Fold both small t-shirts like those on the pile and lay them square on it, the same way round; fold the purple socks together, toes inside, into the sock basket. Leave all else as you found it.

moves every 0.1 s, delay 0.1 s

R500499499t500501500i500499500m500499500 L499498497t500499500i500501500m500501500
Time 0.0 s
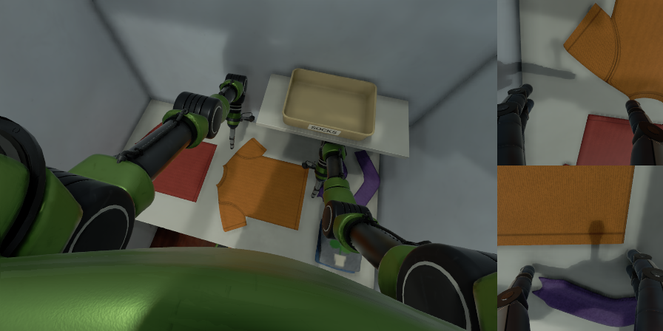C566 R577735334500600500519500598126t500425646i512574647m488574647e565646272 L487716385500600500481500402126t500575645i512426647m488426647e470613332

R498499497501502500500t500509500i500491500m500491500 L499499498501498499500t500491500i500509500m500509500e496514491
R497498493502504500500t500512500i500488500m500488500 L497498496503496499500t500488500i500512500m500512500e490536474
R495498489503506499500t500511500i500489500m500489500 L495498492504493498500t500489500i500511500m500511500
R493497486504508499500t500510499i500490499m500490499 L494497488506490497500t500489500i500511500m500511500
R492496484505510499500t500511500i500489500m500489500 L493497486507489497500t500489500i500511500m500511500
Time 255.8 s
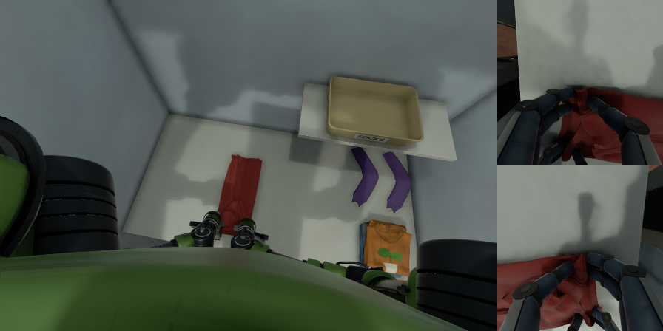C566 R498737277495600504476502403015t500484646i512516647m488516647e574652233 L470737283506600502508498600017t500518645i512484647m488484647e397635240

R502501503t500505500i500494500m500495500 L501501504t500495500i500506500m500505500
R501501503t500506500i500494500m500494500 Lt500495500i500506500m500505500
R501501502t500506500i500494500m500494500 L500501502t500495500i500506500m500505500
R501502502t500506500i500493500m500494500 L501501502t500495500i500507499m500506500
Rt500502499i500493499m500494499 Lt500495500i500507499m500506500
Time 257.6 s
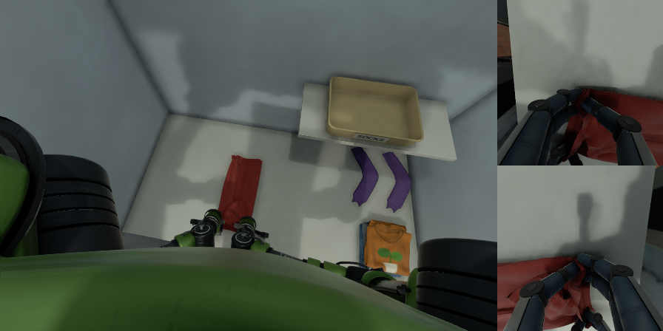C566 R498737279495600503476502403000t500492644i512505646m488504646e574652232 L471737284506600501509498600000t500510644i512495647m488497647e400636235

R501490501498500500500 L500490500498500501500
R502484501497500500500 L500484501497500501500
R502481501496500500500 L500480501496500501500
R501478500495500501500 L500477501495500501500
R501475500495500501500 L500475500495500501500
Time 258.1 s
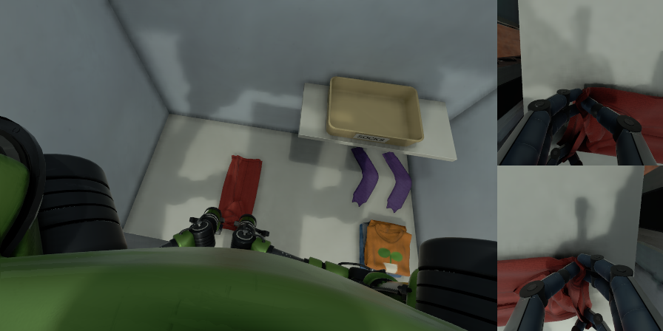C566 R499731279494600499476498403000t500492644i512505646m488504646e575652231 L471731284505600497509502600000t500509644i512495647m488497647e401635229

R501473500494499501500 L500473500494500501500
R501471500493499501500 L500472500493500501500
R501470501492500501500 L501470500492500501500
R500469500492500501500 L501469500492500502500
R500469500492500501500 L501468500492500502500
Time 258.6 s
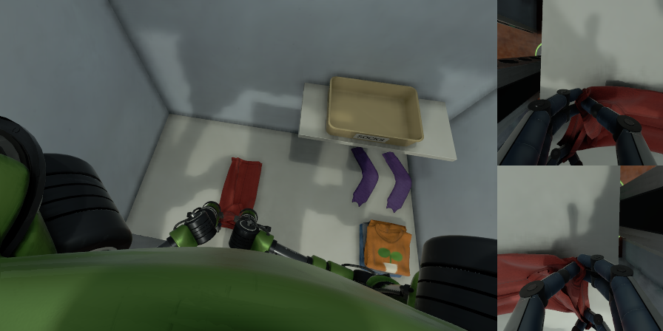C566 R499721279493599491477489403000t500492644i512505646m488504646e575652230 L470721284504599489508511599000t500509644i512495647m488497647e405633221

R500468500492500501500 L500468500492500502500
R501468501491500502500 L500468501491500502500
R501468501491500502500 L501469501491500502500
R501469501490500502500 L501469501490500502500
R501470501490500502500 L501470501490500502500
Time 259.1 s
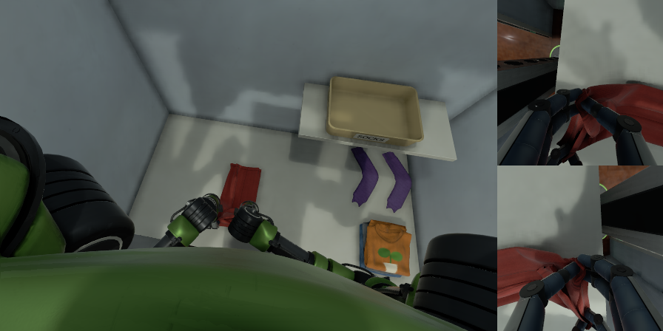C566 R499706279490597478477476406000t500492644i512505646m488504646e573652229 L470707284501597476508524597000t500509644i512495647m488497647e414635216

R501472501491500501500 L500471501490500502500
R500473501491500501500 L500473501491500502500
R500475500492500501500 L500475500491500502500
R500477500492500501500 L501476501492500501500
R501479500493499501500 L501479500493500501500
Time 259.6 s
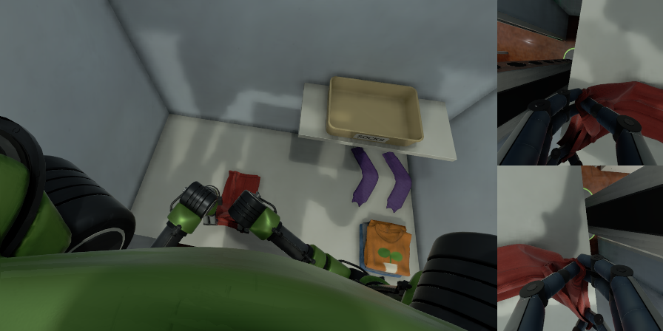C566 R499696279488593466477464409000t500492644i512505646m488504646e568653230 L470696284498593464507536593000t500509644i512495647m488497647e422639217

R501482501494499501500 L501482500494500501500
R501488500 L500488500
hold
hold
R500499499
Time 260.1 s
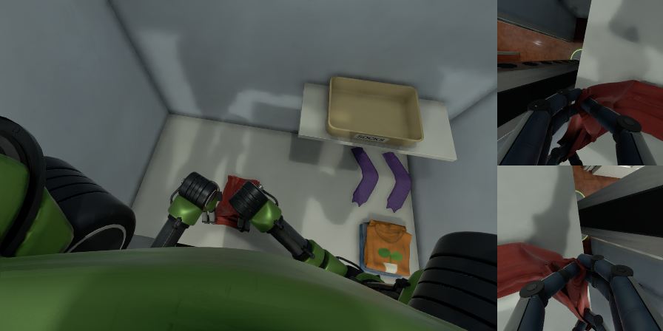C566 R499691279487591461478459411000t500492644i512505646m488504646e566653231 L470691284498591459507541591000t500509644i512495647m488497647e425641218

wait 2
R501505500 L500505499
R501511500499501500500 L500511500499500500500
R501516500498501500500 L501516500498500501500
R501518501 L501517501
R502517502498500501500 L502518502498500501500
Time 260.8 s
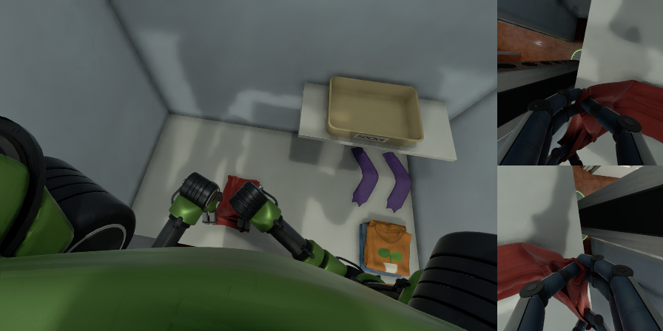C566 R499694279487591460478458412000t500492644i512505646m488504646e566653231 L470694284497591458506542590000t500509644i512495647m488497647e425642219

R502517503498500501500 L502517503498500500500
R503515505497500501500 L502515506497500500500
R503513509497500501500 L502512509497500500500
R504511515497500501500 L504510515497500501500
R505509521496500501500 L505509521497500501500
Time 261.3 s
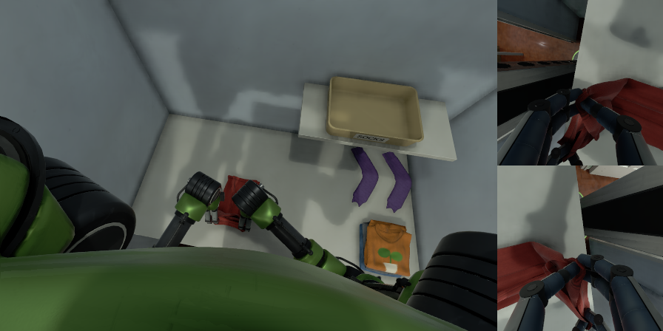C566 R499701281486589457478454414000t500492644i512505646m488504646e565653231 L471701287497589455506546589000t500509644i512495647m488497647e429644222

R506509525496500500500 L506509525496500501500
R507509527496500500500 L506510528496500501500t500474485
R507511527496500501500 L507511528496500501500
R507512526496500501500 L506512526496500501500
R507513525496500501500 L506513525496500501500
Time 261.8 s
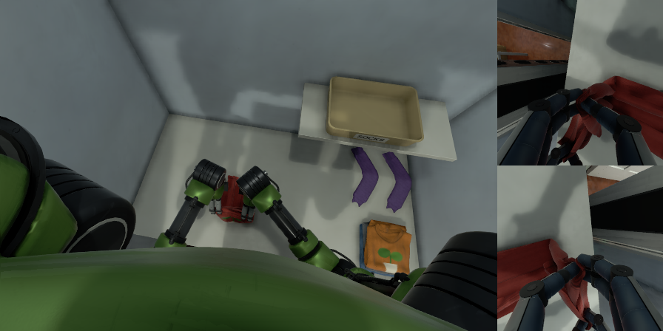C566 R501704290485586452479450416000t500492644i512505646m488504646e560654235 L473704295496587450506550586000t500509644i512495647m488497647e436649231

R507514525497500500500 L506514524496500501500
R507515524497500500500 L507515524496500501500
R506516524497500501500 L506515524496500501500
R506517523496500501500 L506516524496500501500
R506518523495500501500 L505517523496500501500
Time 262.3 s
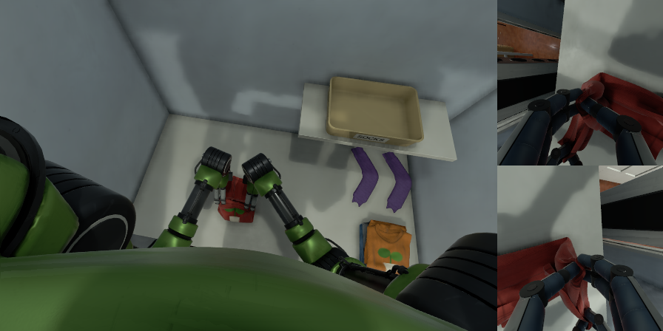C566 R504711301484583446479444420000t500492644i512505646m488504646e554653244 L476711306495583444505556583000t500509644i512495647m488496647e444653245

R505519522494500501500 L505519523495500501500
R505520522493500501500 L505521522493500501500
R504521521493500501500 L504522521492500501500
R504522520493500502500 L504522520492500501500
R504521518493500502500 L504520518493500502500
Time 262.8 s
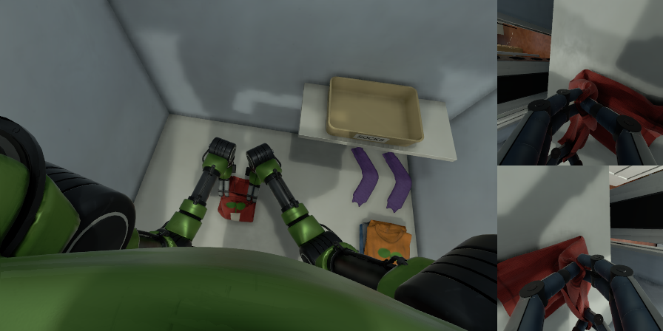C566 R506719310483577439480436426000t500492644i512505646m488504646e549651256 L478719315493577436504564577000t500508644i512495647m488496647e450654259

R504519516492500502500 L503518517493500502500
R503516514492500501500 L503515514492500502500
R502513512492500501500 L502513512492500501500
R502511510492500501500 L502511510492500501500
R502509508492500502500 L502510509492500502500
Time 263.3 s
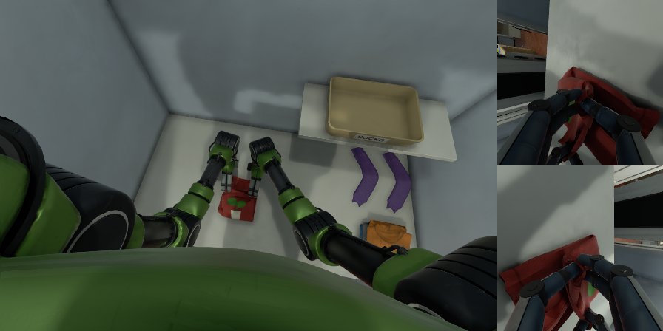C566 R507726316481569430482427434000t500492643i512505646m488504646e545647269 L479726321492569428503573569000t500508644i512495647m488496647e455653272

R502508508493500502500 L502508508493500502500
R503507508493500502500 L502507508493500502500
R502506509493500501500 L502506509493500501500
R503505510494500501500t500525485 L502505510494500501500
R502504511495500501500 L502504510495500501500
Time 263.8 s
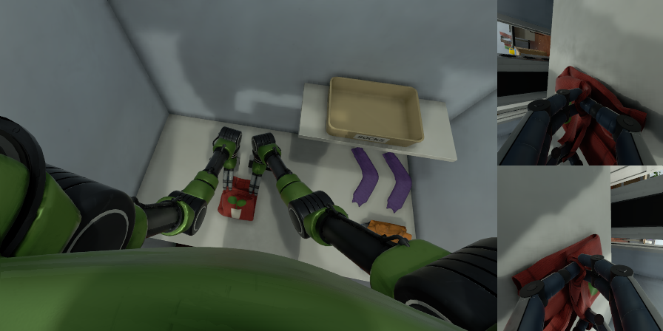C566 R508729319480560423484420442000t500493643i512505646m488504646e542641282 L480729325490560421501580560000t500508644i512495647m488496647e459650283

R503502510496500501500 L502502510495500501500
R502501506497500500500
L501500503
hold
hold
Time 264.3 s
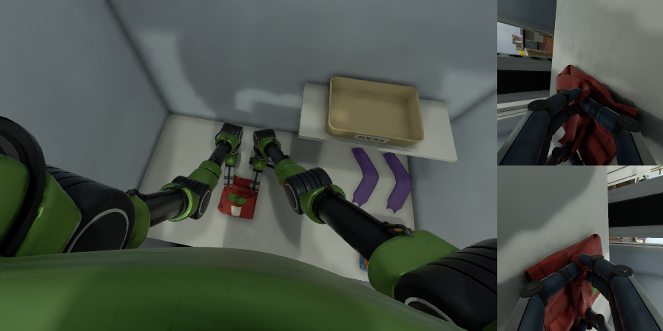C566 R508730322479556420484417447000t500493643i512505646m488504646e540634291 L480730328490556417500583556000t500508644i512495647m488496647e461647289

hold
hold
hold
R501498500i500478488m500479488 L500499500
Rt500516492i500487493m500488493 L500498500t500484491i500513492m500513492
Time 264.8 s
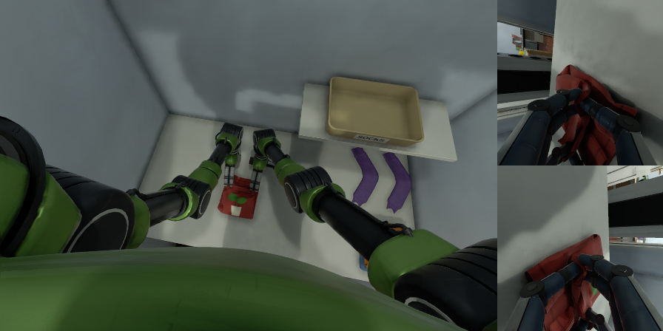C566 R508730322479556420484417446000t500493643i512505646m488504646e540634291 L480730328490556418500583556000t500508644i512495647m488496647e461647290

R501497500t500497499i500505498m500506498 L500497500t500503499i500495498m500494498
R501496500t500484502i500518500m500519500 L501496501t500516502i500483500m500482500
R501496501t500480502i500519500m500521500 L501496501t500519503i500481500m500480500
R501496501t500481503i500518501m500519502 L501496502t500518502i500482500m500482500
R501496501t500492501i500508501m500508501 L501496502t500507501i500492500m500492500
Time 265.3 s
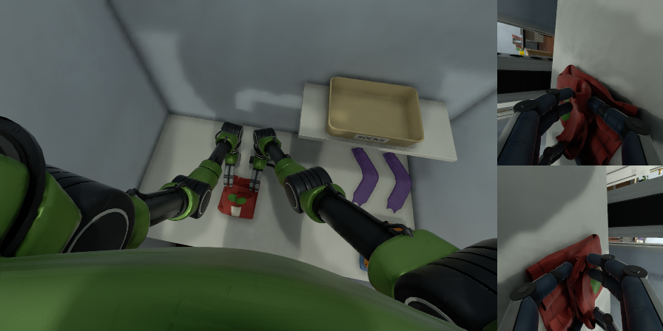C566 R508729323479556420484417446031t500475645i512523646m488523646e540634291 L480729329490556418500583556030t500525645i512477647m488477646e461647290

R501496501t500499500i500502500m500502500 Li500498500m500498500
L500497501t500498500i500501500
R501497500t500505499i500496499m500497499 L500497500
R500497500t500507498i500494499m500495499 Lt500499500i500501500
Rt500507498m500495499
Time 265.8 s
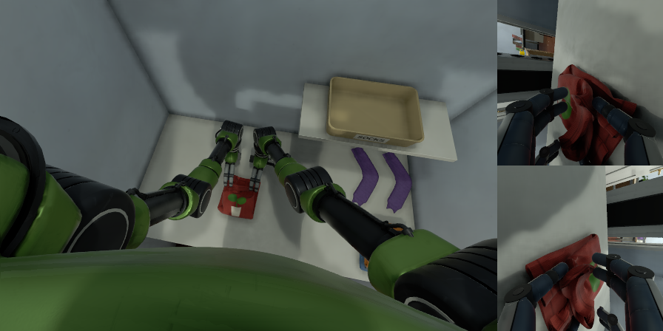C566 R509728324479556420484417446029t500477645i512523646m488524646e540634291 L480728329490556418500583556034t500526646i512475646m488475646e461647290

Rt500497501i500501501m500501501
Ri500503501
hold
hold
hold
R501499498
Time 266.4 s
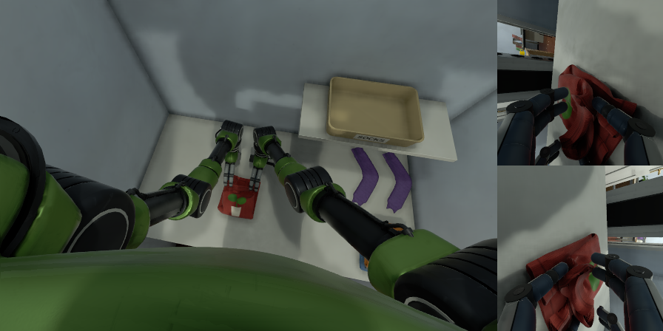C566 R509728324479556420484417446033t500474646i512524647m488524647e540634291 L480728329490556418500583556033t500526646i512475646m488475646e461647290

hold
hold
R501499498
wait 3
R500498498503500500500t500492500i500509500m500508500 L500499499504500499500t500509500i500492500m500492500
R501496496507500499500t500484500i500517500m500517500 L500497498507500498500t500517500i500483500m500483500
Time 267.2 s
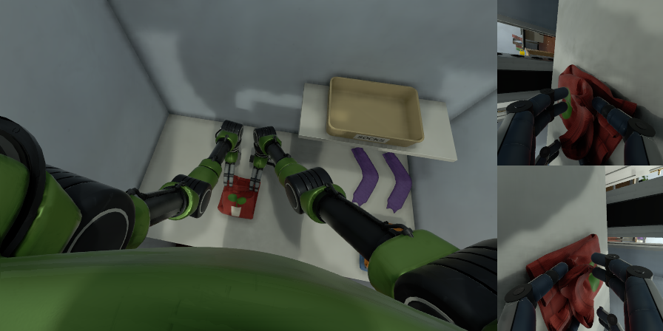C566 R509728324479556420484417446033t500474646i512524647m488524647e540635290 L480728329490556418500583556033t500526646i512475646m488475646e461647290

R501495495511500499500t500483500i500518500m500518500 L499496496511499498500t500517500i500483500m500483500
R501494493514501498500 L499495494513499497500
R500494493516501498500 L499494494516499497500
R500494493517501498500m500502500 L499494494517499496500
R500493494518501498500 L498494494518499496500
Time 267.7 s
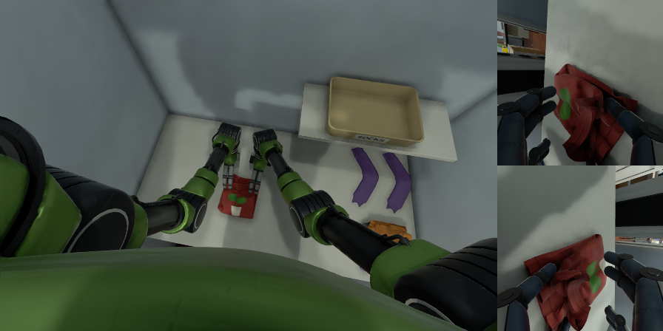C566 R509727323480569431482428433069t500457646i512542647m488543647e545646272 L480727329493569428502572569068t500543646i512458647m488458646e456652276

R500493494519501498500 L498494493519499495500
R500493493520500497500 L498493493520500495500
R500493493522500497500 L499493493521500495500
R500493493522501497500 L499493493522500495500
R500493494523501497500 L499494493522499495500
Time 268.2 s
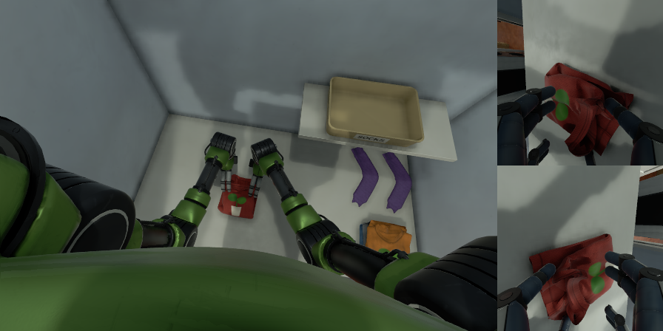C566 R509725321483587453479450416070t500456646i512543647m488543647e550652254 L479725327499586450506550586069t500544646i512458646m488458646e450654258

R499494494523501497500 L499494494522499495500
R499495495523500497500 L499495495522499495500
R499496495522500497500 L500495495523500495500
R499496496522500497500 L500496495522500495500
R498497496522500497500 L500497495522500495500
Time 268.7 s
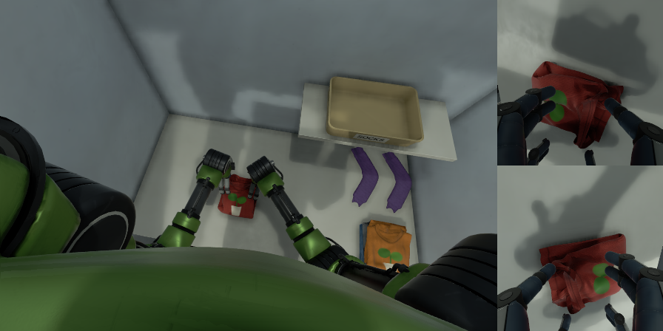C566 R509723321487598482477480405070t500456646i512543647m488543647e557654239 L479723326505598479508521598069t500544646i512458646m488458646e443652240

R498498496521500497500 L499498496521500495500
R499500496520500497500 L499500496520500495500
R499501497519500497500 L499501497519500496500
R499503497518500497500 L499503497518500496500
R499505498517500497500 L500504498517500497500
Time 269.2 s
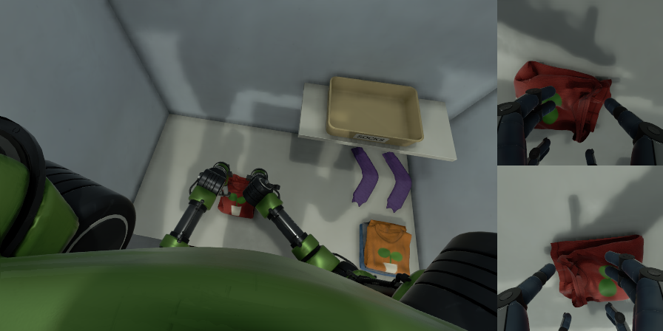C566 R508723320492599511476508403070t500456646i512543647m488543647e563653232 L479723326512599507508492599069t500544646i512458646m488458646e436648228

R500509499515500498500 L500507500515500497500
R501512501512500498500 L501510501513500498500
R500510501508499499500 L501509501
L501505500505501499500
R500502500
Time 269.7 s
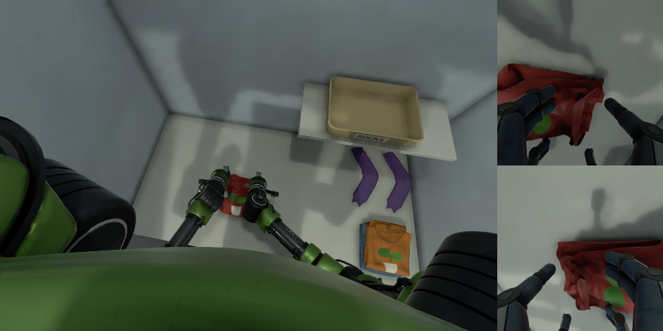C566 R508726321495596528477526406070t500456646i512543647m488543647e566653230 L479726327515596524507475596069t500544646i512458646m488458646e432646225

hold
L500500499500500500500
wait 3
R500500500
hold
hold
R501501503 L501501503
R501502507 L501502506
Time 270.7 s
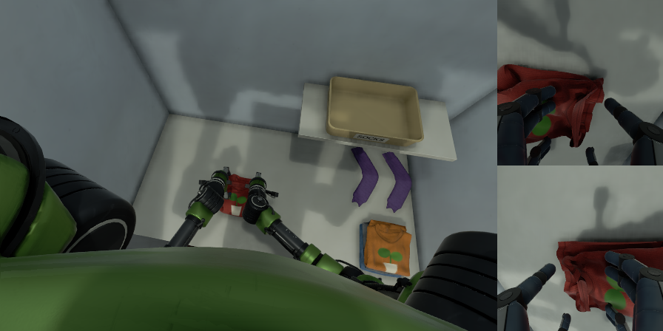C566 R508727321495596529478527406070t500456646i512543647m488543647e566653230 L479726327515596525508474596069t500544646i512458646m488458646e432646225

R502502510 L501503510
R502502512 L502503512
R502502514 L502502513
R503502515 L503500515501500500500
R502500516502500500500 L503499515502500499500
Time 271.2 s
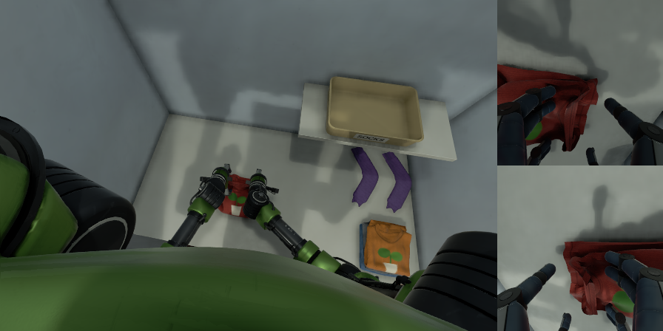C566 R509728326495596528478527406070t500456646i512543647m488543647e563654232 L480728332515596525508473596069t500544646i512458646m488458646e435648228

R502499517503501499500 L503497516504500499500
R502497517504501499500 L503495517505500499500
R503496517505500499500 L503494517505500499500
R503495518505500499500 L503496517
R504496518 L504498518502500500500
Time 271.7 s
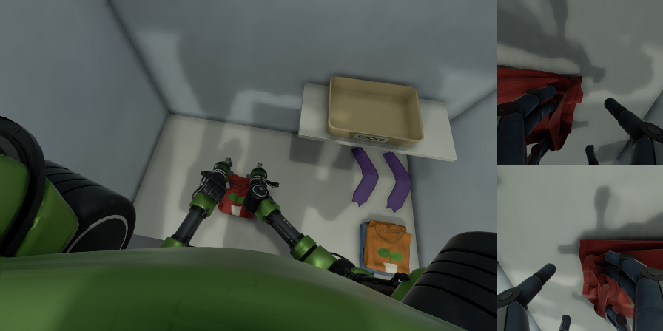C566 R510727334496594533477531408070t500456646i512543647m488543647e560654235 L481726339517594530507468595069t500544646i512458646m488458646e438649231

R504499518 L504499518
R504502518 L504501518500500500500
R504504517499500500500 L503504516498500500500
R503506515498500501500 L503506515497500501500
R503508513497500501500 L503508513496500501500
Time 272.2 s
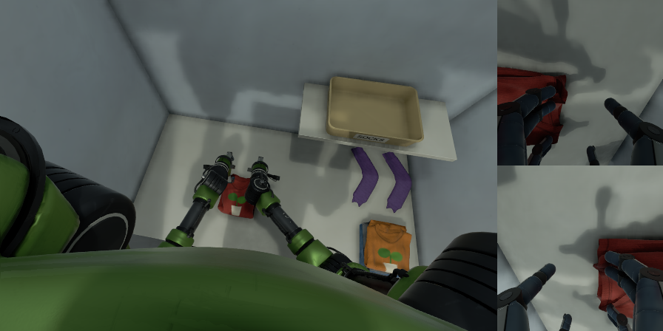C566 R511728341496594533477532408070t500456646i512543647m488543647e557654239 L483727346516594529507469595069t500544646i512458646m488458646e441651237

R502507512496500501500 L502508511
R502507510 L502507510497500501500
R502506508497500501500 L502506508
R501504505 L502503506498500500500
hold
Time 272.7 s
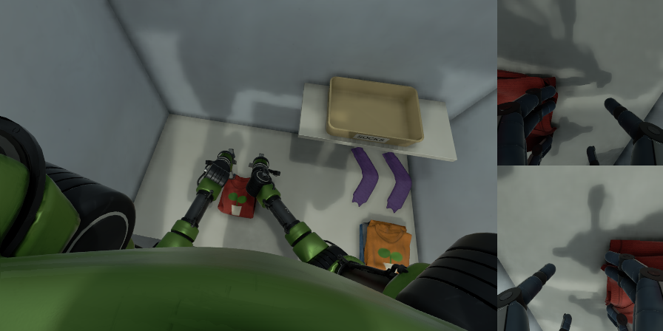C566 R512731345495595529477527407070t500456646i512543647m488543647e554653243 L484730350515595526508473596069t500544646i512458646m488458646e444652243

L500500500
hold
hold
R501493499499500500500t500504500i500496500m500496500 L500493499t500496500i500504500m500504500
R501487499498500500500t500512500i500488500m500488500 L500487499499500501500t500488500i500512500m500512500
R501484498497500500500 L500485497497500501500i500512500m500512500
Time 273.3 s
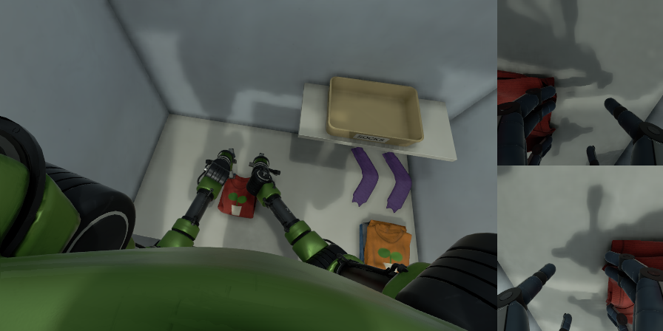C566 R512730345495596529477527406067t500458646i512541647m488541647e555653243 L483730350516596525508474596066t500542646i512459646m488459646e444652243

R500485495495500500500t500512500i500488500m500488500 L500487495494500501500t500488500i500512500m500512500
R499489490492500500500t500504499i500497499m500497499 L499490490492500501500t500496499i500503500m500503500
R498491485490500501500t500513497i500490498m500490498 L498492486490500502500t500486496i500510498m500510498
R497495482489500501500t500503500i500498500m500498500 L498495483490500502500t500497500i500502500m500501500
R497497480489500501500t500511497i500491498m500491498 L498497481489500503500t500489497i500508498m500508498
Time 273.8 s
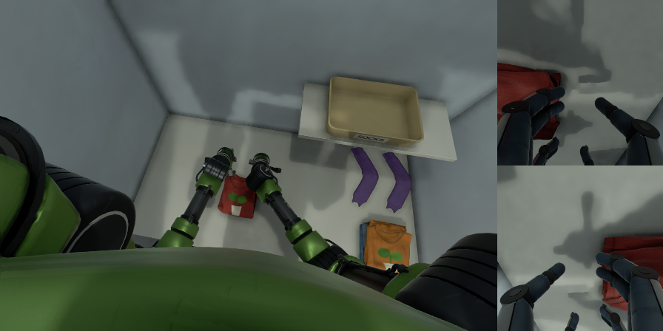C566 R512725342494598520477518404036t500474644i512527646m488527646e555654243 L483725347514598516508483598035t500525644i512473646m488473646e444652242

R496500480488500500500t500497501i500500501m500500501 L498500480489500503500t500503502i500500501m500500501
R496502480488500500500t500497501 L499502480488500503500
R496503481488500500500 L499503481489500503500
R496504482489500500500 L499504483489500503500
R496505485489500500500 L499505485490500503500
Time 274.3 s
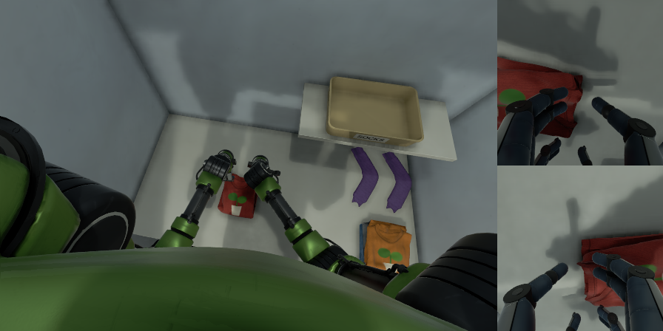C566 R510726334494600504477502403035t500473645i512526647m488526647e555653243 L482726339510600501508499600035t500526646i512475647m488474646e444652243

R497506488490500500500 L499506489491500502500t500501500
R498509492493500501500 L499509492493500502500
R500511495 L500511495
R500509497498500500500 L500509497
L500505498499500500500
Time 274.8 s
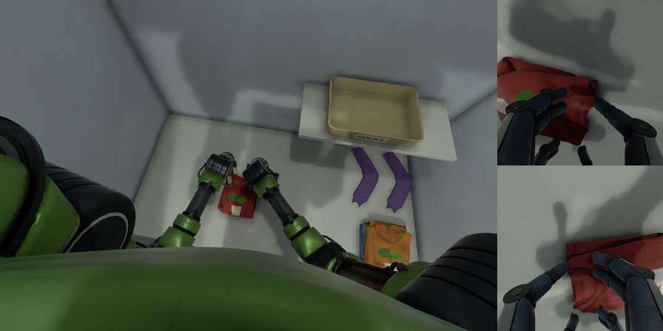C566 R509729330493600493477492403036t500473645i512526647m488526647e553653245 L482729335507599491508509599036t500527646i512474647m488474646e445653245

hold
R500500499
hold
hold
R499508498498500501500 L500508500498500501500
R497515498496500501500 L500515500497500503500
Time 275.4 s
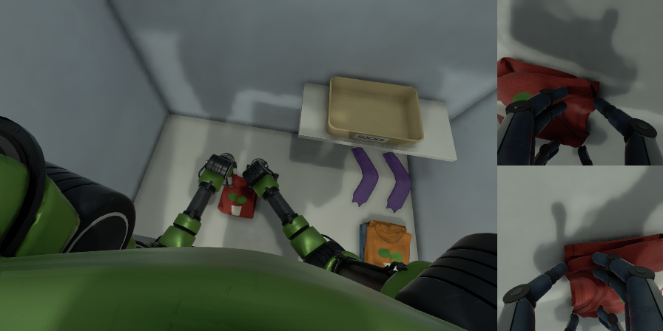C566 R509730330494599492477491403036t500473645i512526647m488526647e553653246 L482730335507599490508510599036t500527646i512474647m488474646e445653246

R497518498 L500517500
R498514499 L500514500
R500510499 L500510499
R500506498 L500507499
Li500499500
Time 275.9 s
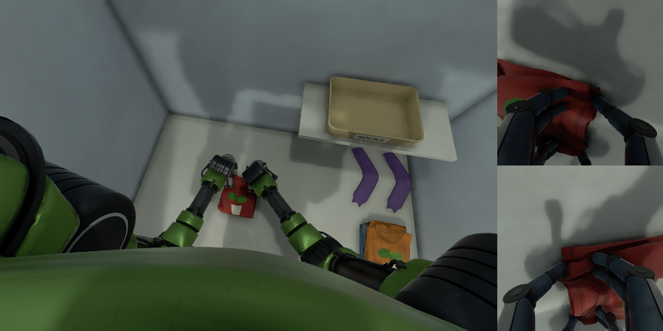C566 R508736329493599489477487404036t500473645i512526647m488526647e551653248 L481736335504599487508513599036t500527646i512474647m488474646e446653249

hold
R500502499
Rm500501500 Lm500499500
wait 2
Rt500504500i500495500m500496500 L500502498t500495500i500504500m500504500
R500502497 L499502497
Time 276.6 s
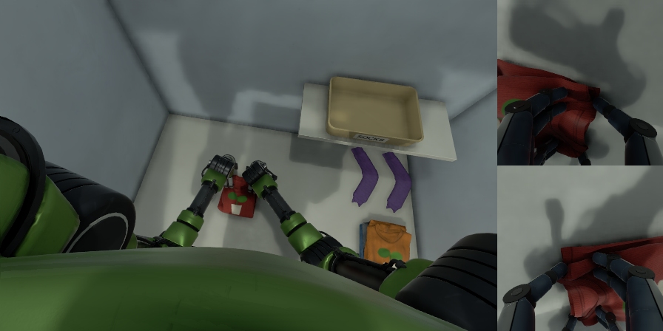C566 R508736330493599489477487404035t500473645i512526647m488526646e551653249 L481736336504599487508513599036t500527645i512474646m488474646e446653249

R500502496t500504500i500495500m500496500 L499502496t500495500i500504500
R500502495t500504500i500495500m500496500 L499502495t500495500i500504500m500504500
R500501495t500504500i500495500m500496500 L499502494t500495500i500504500
R500501494t500504500i500495500m500496500 L499502494t500495500i500504501m500504501
R499501493t500504500i500495500m500496500 L499501493t500495500i500504501
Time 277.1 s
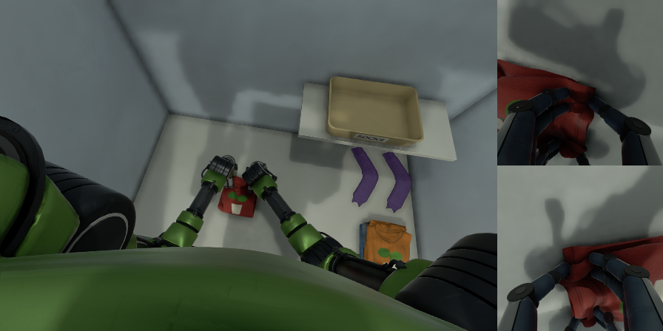C566 R508736329492599489477487404024t500479645i512520647m488521646e552653248 L481736335504599487508513599024t500519646i512479646m488479646e446653248

R499501493t500504500i500494499m500496500 L498501493t500495500i500504501m500504501
R500501494t500504501i500494500m500496501 L498501493t500495500i500505500m500504500
R500501494t500505500i500495500m500497501 L498502494t500494500i500505500m500504500
Rt500505500i500495500m500496501 L499502495t500494500i500505500m500504500
R500501496t500506500i500494500m500495500 L499501496t500494499i500505500m500504500
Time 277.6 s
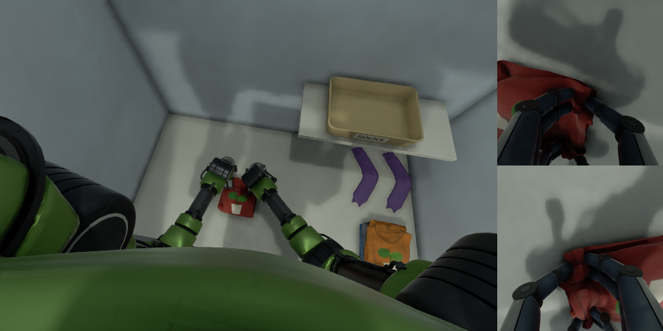C566 R508736327492599489477487404015t500483646i512514647m488516647e552653247 L481736333504599487508513599013t500514646i512484646m488484646e445653247

Rt500501500i500494500m500495500 Lt500493499i500505500m500504500
Rt500501499i500494499m500494499 Lt500498499i500505500m500504500
Ri500492499m500494500 Li500506500m500505500
Ri500492499m500494500 Li500506499m500505500
Rm500499499 Li500507499m500506500
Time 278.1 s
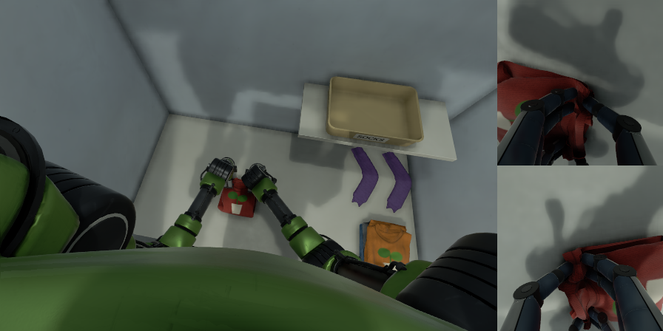C566 R508736327492599489477487404011t500482646i512509648m488512648e552653247 L481736333504599487508512599007t500512646i512489647m488488647e445653246

Rt500507498i500493497m500494498 Li500507499m500506499
Rt500518493i500485493m500486494 Lm500507499
Rt500528486i500478488m500478490 Lt500492497i500506498m500506498
Rt500529483i500476486m500477488 L500503499t500481491i500514493m500514494
Rt500527485 Lt500471484i500522488m500521489
Rt500525486 Lt500470482i500524487m500523488
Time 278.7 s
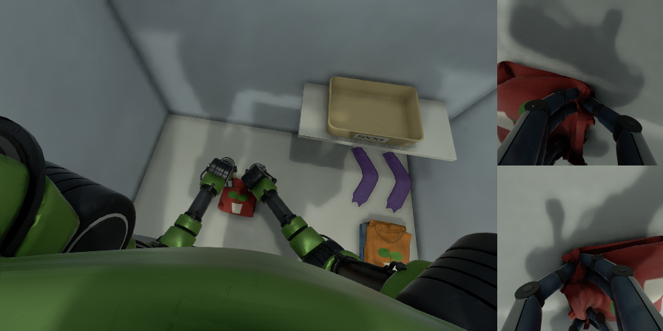C566 R508736327492599489477487404002t500488643i512506647m488509646e552653247 L481736332504599487508513599001t500510645i512492647m488491646e445653246

Lt500471483i500523488
hold
Lt500472483
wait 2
R501495498501500500500 L500496498
R501488497502500500500 L499489496501500500500
R500480495503500499500 L499480494503500499500
R499474493504500499500 L499474492504500498500
R498470490505500499500 L499470490505500498500
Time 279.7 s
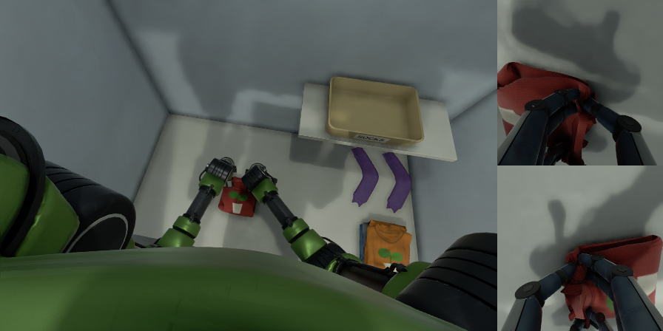C566 R508731325493599491477490403001t500489643i512506647m488508645e554653243 L481731331505599489508510599001t500510645i512492647m488492646e443652242

R498469488505500499500m500480490 L498469487505500498500
R498470486505500499500 L498470486505500498500
R498471486505500499500 L497472485505500498500
R498475485504500499500 L497475486505500499500
R498479487504501499500 L498479487504500499500
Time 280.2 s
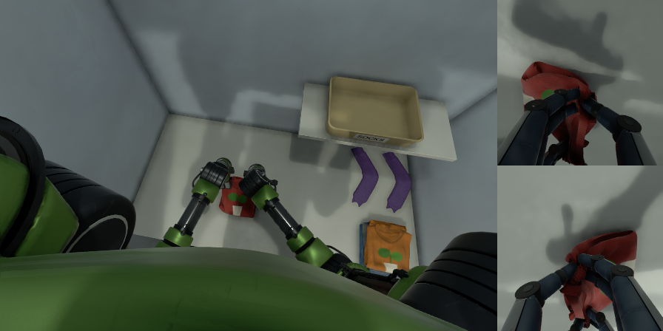C566 R507719321494600499477497403000t500489643i512506647m488507645e559654237 L480719326508600496508503600001t500510645i512492646m488492646e438650233

R498487490 L499486491
hold
hold
hold
L500500499
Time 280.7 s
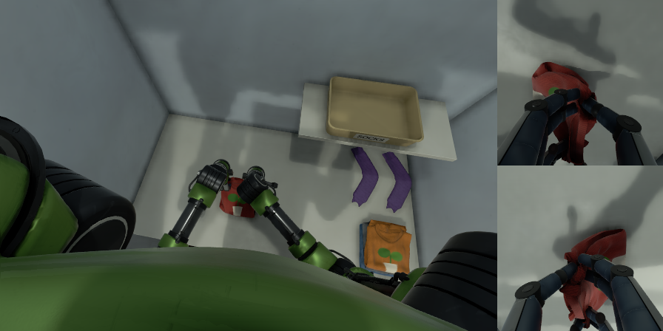C566 R506716318495600501476500403000t500489643i512506647m488507645e560654235 L479716324508600498508501600001t500510645i512493646m488492646e437649230

hold
hold
R500493496 L499494495
R499487492 L498487492
R498481489 L498481489
R498478488 L498477488
